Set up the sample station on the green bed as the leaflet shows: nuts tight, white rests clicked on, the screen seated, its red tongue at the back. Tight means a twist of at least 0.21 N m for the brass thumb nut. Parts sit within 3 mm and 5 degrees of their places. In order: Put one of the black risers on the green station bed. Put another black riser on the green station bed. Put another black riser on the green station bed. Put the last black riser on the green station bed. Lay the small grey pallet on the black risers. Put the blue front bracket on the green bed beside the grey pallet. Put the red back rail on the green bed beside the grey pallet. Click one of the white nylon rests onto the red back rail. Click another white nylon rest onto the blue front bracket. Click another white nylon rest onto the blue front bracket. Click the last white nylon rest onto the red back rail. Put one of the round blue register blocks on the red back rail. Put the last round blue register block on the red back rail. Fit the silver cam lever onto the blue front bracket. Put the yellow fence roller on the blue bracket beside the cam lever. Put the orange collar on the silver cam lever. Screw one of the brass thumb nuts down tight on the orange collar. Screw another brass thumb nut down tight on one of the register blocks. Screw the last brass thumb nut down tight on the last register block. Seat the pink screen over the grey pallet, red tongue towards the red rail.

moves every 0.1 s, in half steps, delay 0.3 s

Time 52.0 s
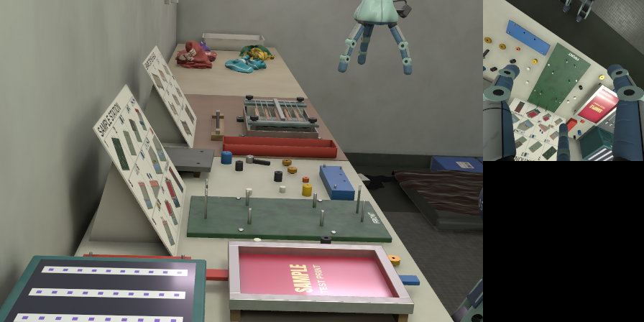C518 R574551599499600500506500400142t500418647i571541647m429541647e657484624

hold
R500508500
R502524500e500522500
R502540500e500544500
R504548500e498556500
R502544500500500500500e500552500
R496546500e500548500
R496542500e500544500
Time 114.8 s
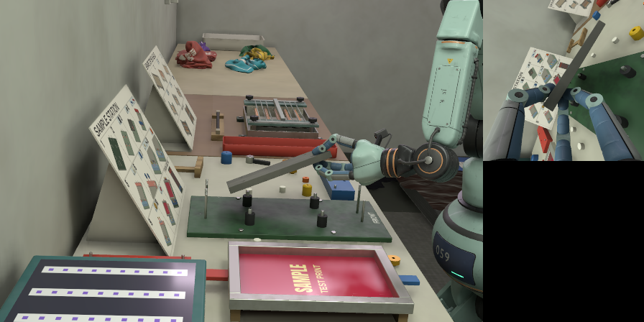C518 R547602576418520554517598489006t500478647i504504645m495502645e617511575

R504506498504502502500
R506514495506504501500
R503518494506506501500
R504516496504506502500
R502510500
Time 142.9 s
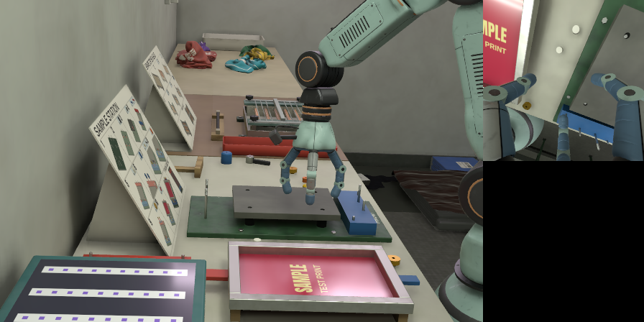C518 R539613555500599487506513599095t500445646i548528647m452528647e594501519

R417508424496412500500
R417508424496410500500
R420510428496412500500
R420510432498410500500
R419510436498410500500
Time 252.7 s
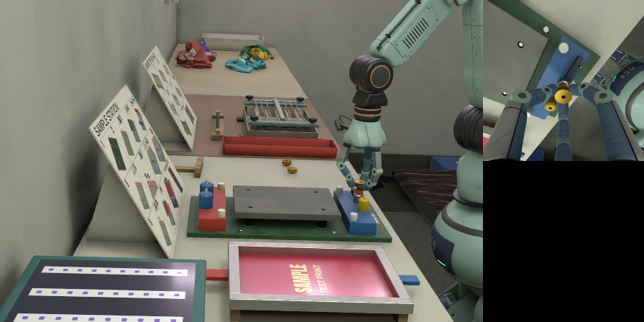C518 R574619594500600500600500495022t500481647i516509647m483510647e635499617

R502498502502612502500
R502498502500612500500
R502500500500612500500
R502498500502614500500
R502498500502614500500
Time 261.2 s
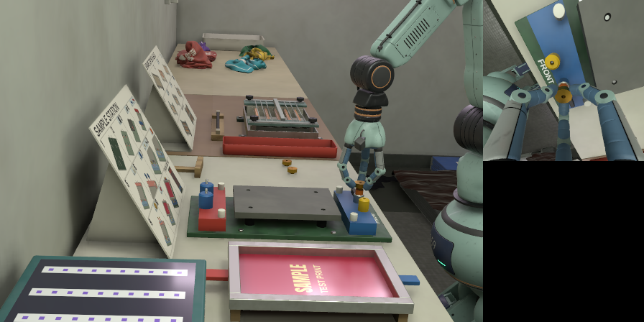C518 R574619595499600500442500581021t500482646i516510646m485510646e635499617

R502500500500612500500
R500500500500614500500t500510496i488492494m509491495
R500498500500616500500t500504498i496497498m503497498
R500498500500606500500t500499500i501501500m499501500
R500500500500566500500t500497500i503502500m498502500
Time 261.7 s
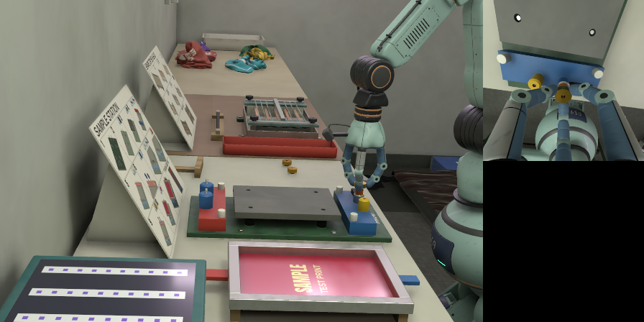C518 R574619595499600500532500595021t500481647i516509646m484509646e635499617

Rt500497500i503502500m497502500
hold
hold
R500500500500452500500t500499499
R500500500500406500500m499500500
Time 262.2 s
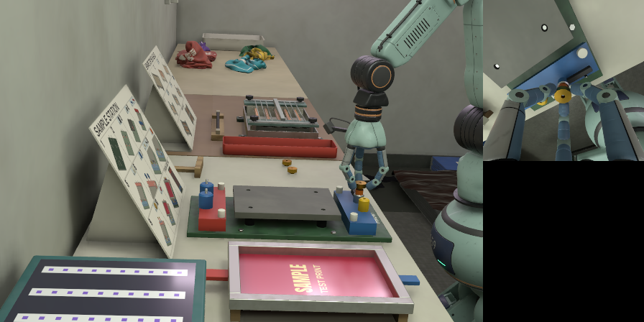C518 R574619595499600499587501549028t500478647i519511646m482512646e636499617

R500500500500388500500t500499500i501500500
R500500500500388500500m499500500
R500500500500388500500
R500500500500386500500
R500500500500386500500
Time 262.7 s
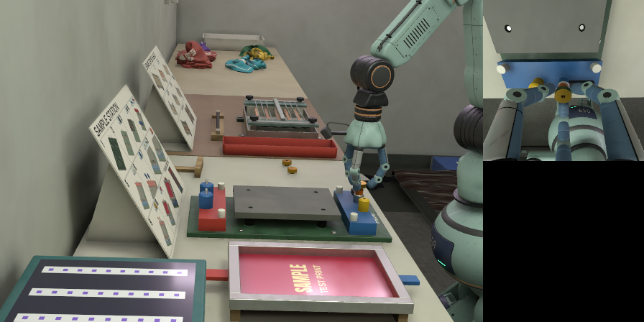C518 R574619595499600500538501592031t500476646i520512646m480512646e635499617

R500500500500386500500
R500500500500386500500
R500500500500388498500
R500500500500388498500
R500500500500388500500
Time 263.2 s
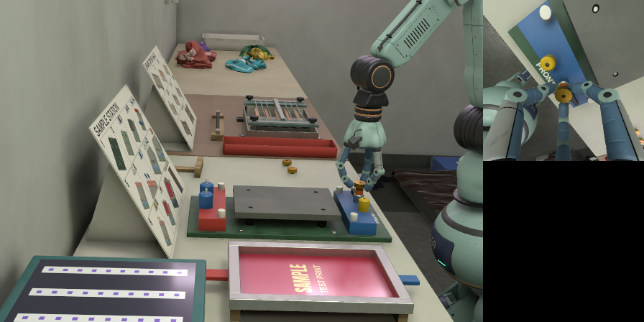C518 R574619595499600500438500578031t500476647i521511646m480512646e635499617

R500500500498386500500
R500500500500386498500
R500500500500386500500
R500500500500388500500
R500500500500388498500
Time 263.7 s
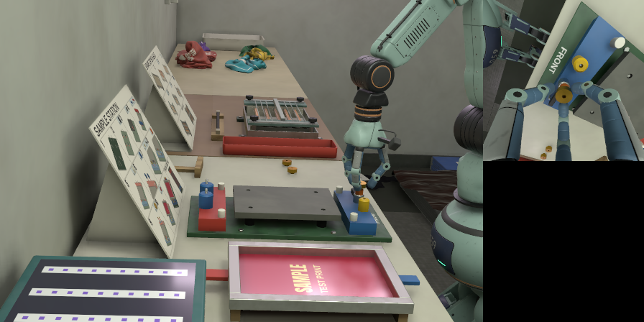C518 R574619595500600500401500484031t500476647i521511646m480512646e635499617

R500500500500386498500
R500500500498386500500
R500500500498388500500
R500500500500386500500
R500500500500386500500
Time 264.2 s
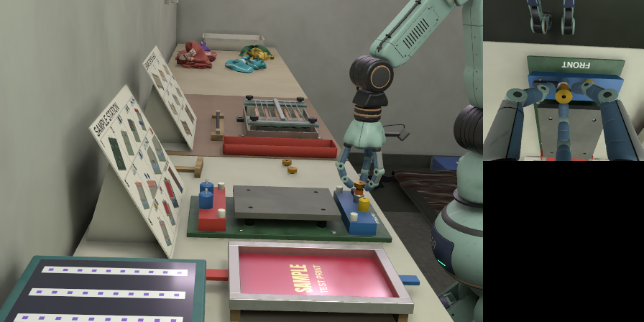C518 R574619595500600500466500406031t500476647i521511646m480512646e635499617

R500500500500386498500
R500500500500388498500
R500500500500388500500
R500500500498388500500t500506500i496498500m504498500
R500500500498388500500
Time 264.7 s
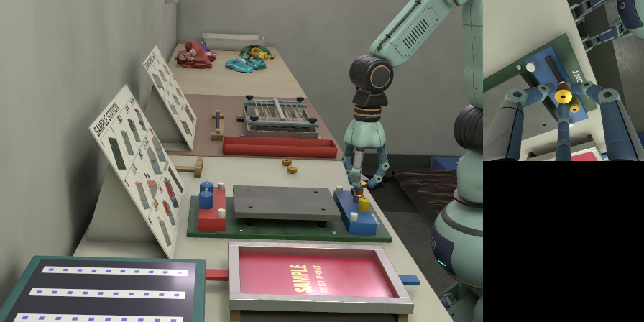C518 R574619595501600500566500425031t500476647i521511646m480512646e635499617

R500500500500394500500t500506500i496498500
R500500500500432500500t500501499i496498500m504497500
Ri495498500m499500500
R502500500t500505498i496498498m504498498
Rt500511496i491495495m510495495
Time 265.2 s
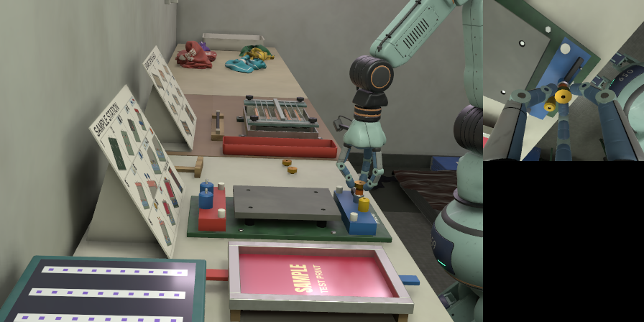C518 R574619595500600501599500515024t500480647i518510647m482511647e635499617

R500500498500508500500t500515494i486492491m516492492
R502500500500546500500t500515493i484491491m516491491
R502500500500590500500
R502500500502610500500m515490492
R502500500502614500500t500514494m514490492
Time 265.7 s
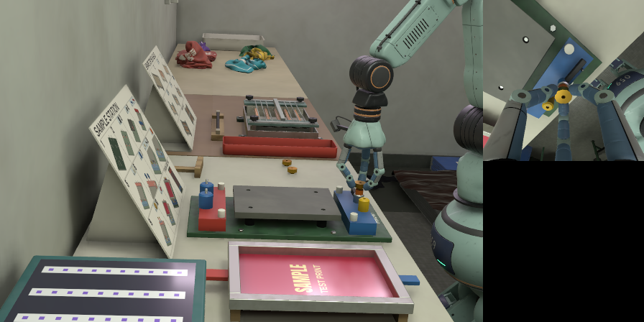C518 R574619595500600501599500512021t500482647i516508646m484510646e635499617

R502500500502614500500
R500500500500614500500
R500500500500614500500
R500500500502612502500i483494492m514489492
R500500500502614500500
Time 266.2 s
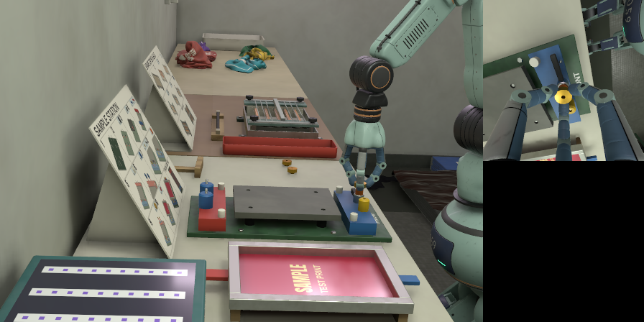C518 R574619595500600501563500422021t500482647i516508646m484510646e635499617

R500500500500614500500
R500500500500612500500
R500500500502614502500
R500500500502614500500
R498500500500612500500
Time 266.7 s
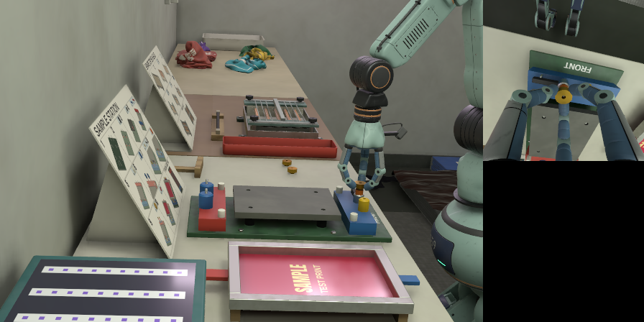C518 R574619595500600500462500407021t500482647i516509646m484510646e635499617

R498500500502612500500
R500500502502614502500
R500500502502612502500
R500500502500614500500
R500500502500614500500
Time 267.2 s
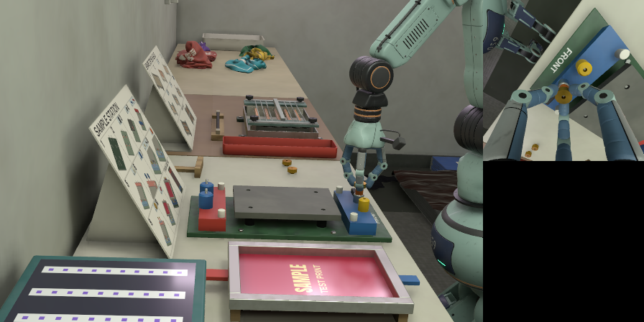C518 R574619594501600501401501488021t500482647i516509646m484510646e634499616

R500500502502612500500
R500500502502612500500
R502500502502612502500t500513494i483493491m514488492
R502500502502612502500
R502500502502614500500
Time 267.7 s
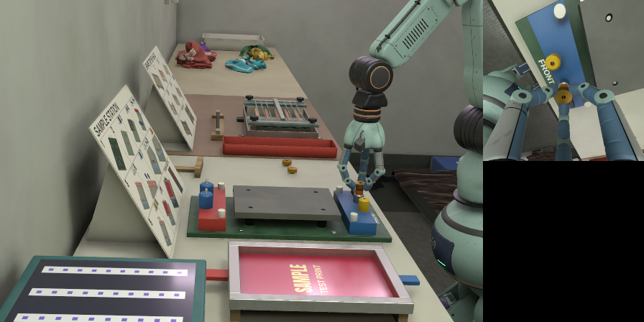C518 R574619594501600500442500581021t500482647i516509646m484510646e634499616

R502500502500612500500
R502500502502614500500t500510496i487495494m511491494
R504500502502614500500t500503499i495498498m504497498
R502500500502606500500t500499500i501501500m499501500
R502500500502568500500t500497500i503502500m497502500
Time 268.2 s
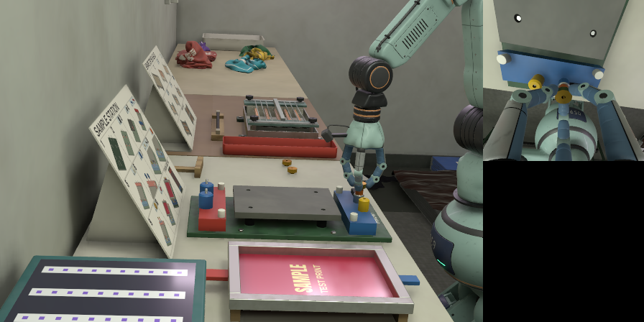C518 R573619595500600500542500591021t500482647i516509646m484510646e634499616

Rt500496500i503503500m496502500
R502502500500504500500
Rm499500500
R500500500500492500500t500499499
R500498500500452500500m500499500
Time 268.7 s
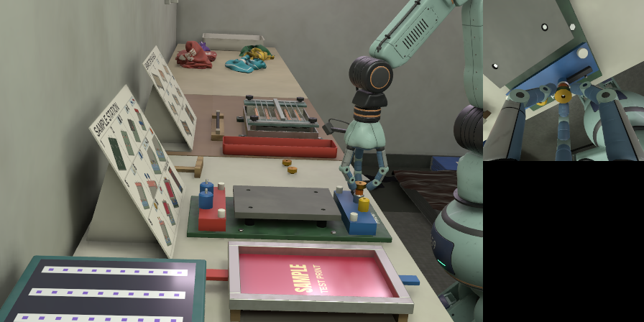C518 R574619595501600501587499550028t500478647i519511646m481512646e634499616

R500500500498410500500i501500500m499500500
R500500500498390500500
R500500500498386500500
R500500500498386500500
R500500500500386500500
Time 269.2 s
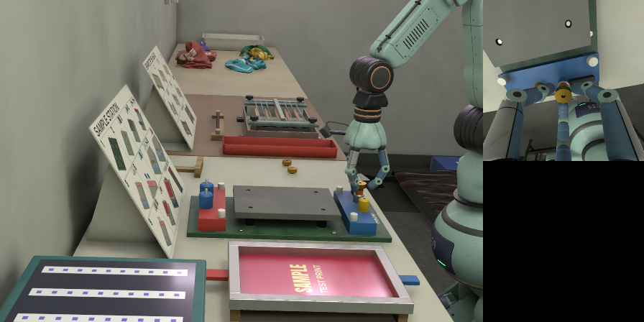C518 R574619595500600500565499576031t500476646i520512647m480512646e635499616

R500500500500388500500
R500500500498386498500
R498500500498386498500
R498500500500386500500
R500500500500386500500
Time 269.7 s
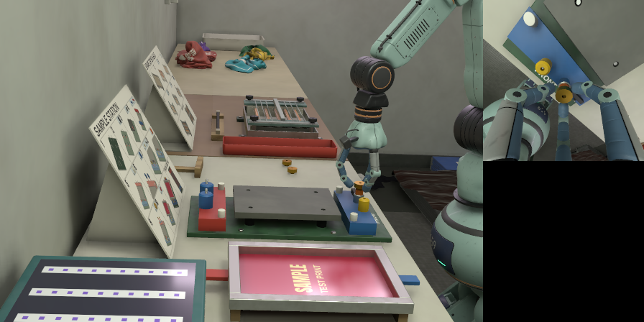C518 R574619595500600500455500589032t500476646i521511647m479512646e635499617

R502500500498386500500
R500500500498386500500
R500500500500386500500
R500500500500386500500
R500500500500386498500
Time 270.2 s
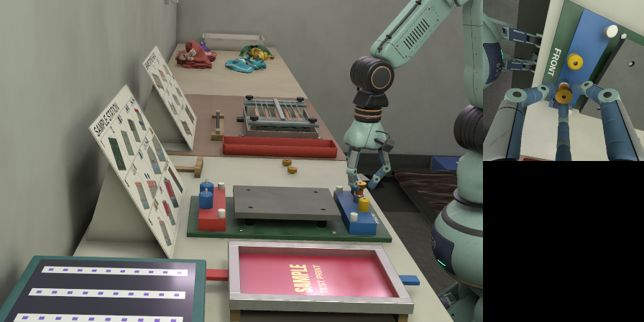C518 R574619595500600500400500504032t500476646i521511647m479512646e635499617

R498500500500386498500
R498500500500388500500
R500500500498386500500
R502500500498386500500
R500500500500386500500
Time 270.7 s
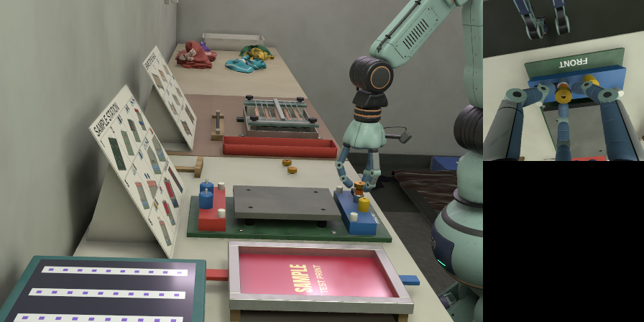C518 R574619595500600500449500414032t500476646i521511647m479512646e635499617

R500500500500388500500
R500500500500386500500
R500500500500386500500
R500500500500386500500
R500500500498386500500t500504500i495498500m504498500
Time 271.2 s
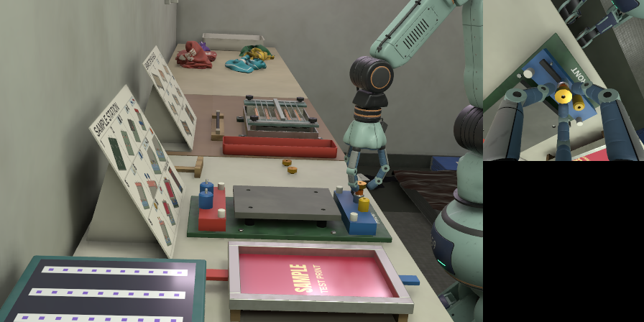C518 R574619595500600500550500413032t500476646i521511647m479512646e635499617

R500500500498388500500
R500500500500394500500t500504500m504498500
R500500500500434500500t500499500i495497500m504498500
Rt500501499i498499499m501499499
Rt500506498i493495496m507496497
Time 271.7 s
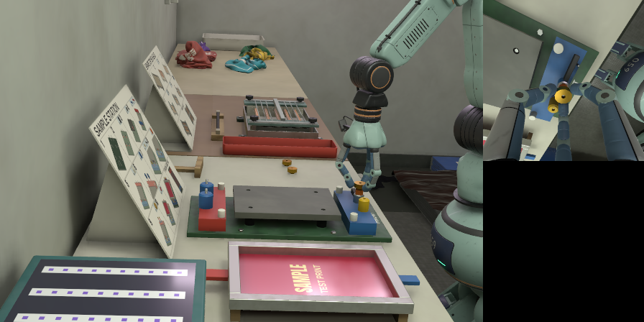C518 R574619595500600500600500501025t500479647i517510647m482511646e635499617

R500500500500500500500t500510496i488492493m512494494
hold
R500500500500508500500i489493494
R500500500500546500500
R500500500500586500500
R500500500500606500500i488493494
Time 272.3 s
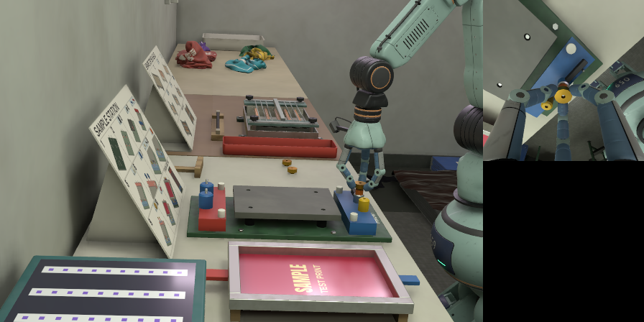C518 R574619595500600500598500521022t500481646i516510646m483509646e635499617

R500500500500610500500t500510496i486492493m513493493
R500500502502608500500t500511495i484492491m515492492
R500500502502608500500i484491491
R500500500500610500500t500511495
R500498500500610500500
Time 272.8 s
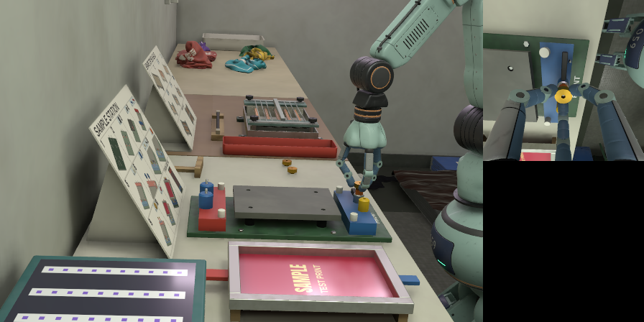C518 R574619594500600499586500449022t500481646i516509646m483509646e635499617

R500498500500610500500
R500500500500610500500
R502500500500608500500
R502500500500608500500
R500500500500610500500
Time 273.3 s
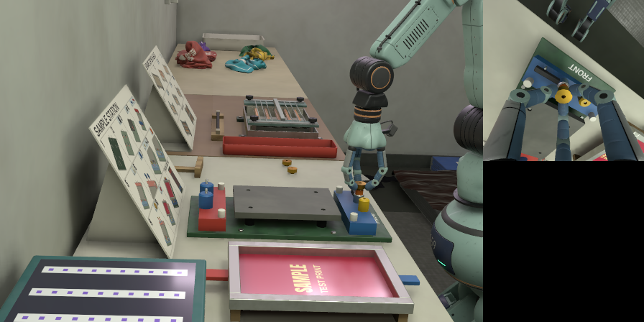C518 R574619594499600500501500400021t500481646i516510646m483509646e635499617

R500500500500610500500t500508496i487494494m512494494
R500500500500610500500t500503499i495498498m504498498
R502500500500602500500t500499500i501501500m499500500
R502500500500562500500t500497500i502502500m497501500
R500500500500524500500m497500500
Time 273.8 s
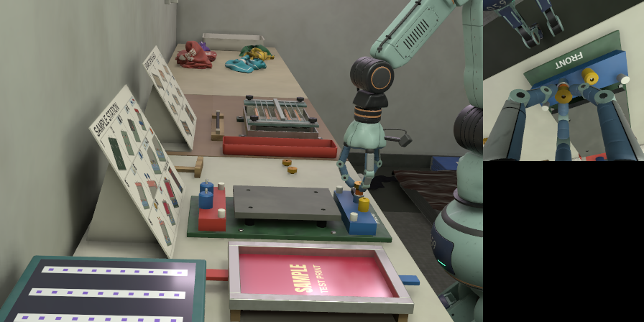C518 R574619595499600500415499447021t500481646i516509646m484509646e635499617

Rm498500500
hold
R500500500500492500500
R500498498500460500500
R498498498500426498500t500503501i496497500m504499501
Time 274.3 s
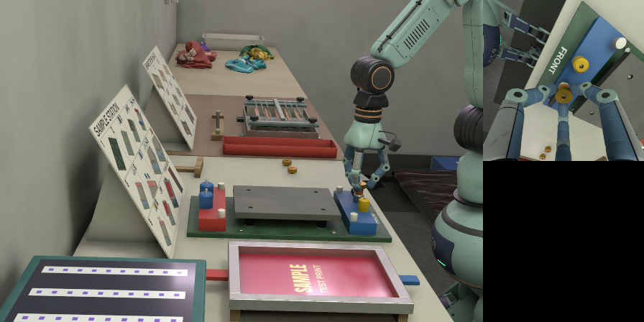C518 R574619595499600500400499494027t500478646i519511647m481510646e635499617

R498500500500410498500
R500500500500414500500t500503501i496497500m504498500
R500500500500446500500t500501499i498499499m502499499
R500500500500480500500t500508496i490492494m510494495
Rt500516492i482486488m519490489
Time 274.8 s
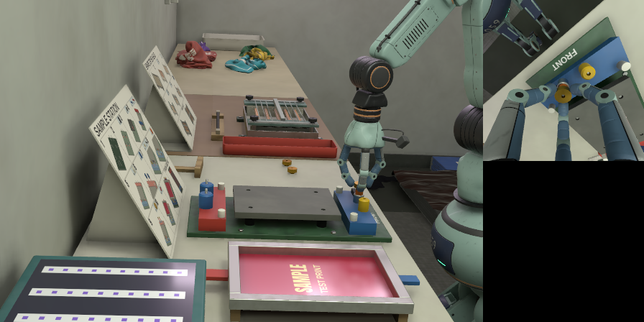C518 R574619594500600500413500450024t500479647i517510647m482510647e634499616

Rt500520490i477483484m524487485
R500498502500504500500i479483485m522488486
R500498502500520500500
R500498500500536500500i480482485
R502498500500544500500
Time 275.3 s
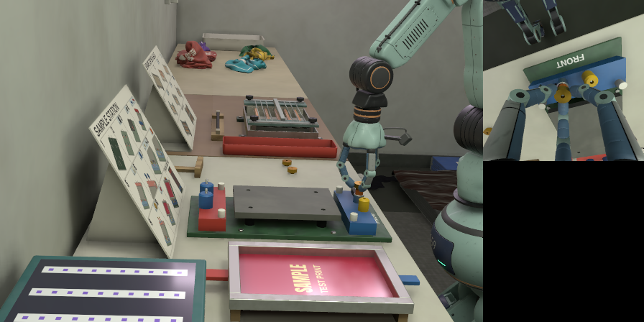C518 R573619594500600500428500431021t500480646i514511646m485508646e634499616

R502498500500544500500t500516492i482485488m517488489
R502498500500546500500t500518491i479486486m518486488
R502498500500546500500t500519490i477487485m518484487
R502498500500546500500m517483487
R502498500500546500500
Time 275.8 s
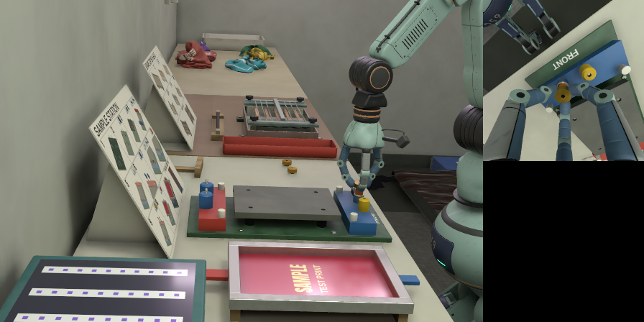C518 R573619594500600500410500456020t500481646i516508646m487511646e634499616

R502498500500546500500
R502498498500546500500i476488485m516482487
R502498498500546500500
R502498498500546500500m515481487
R502498498500548500500
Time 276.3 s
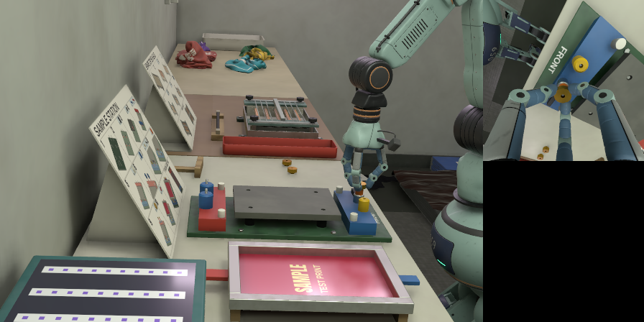C518 R573619595500600500400500496020t500481646i517507646m488511646e634499616

R502498498500546500500i476489485m515479487
R502498498500534500500
R502498498500524500500t501519490i475490485m514478487
R502498498500518500500
R502498498500518500500t501519490i474491485m513477487
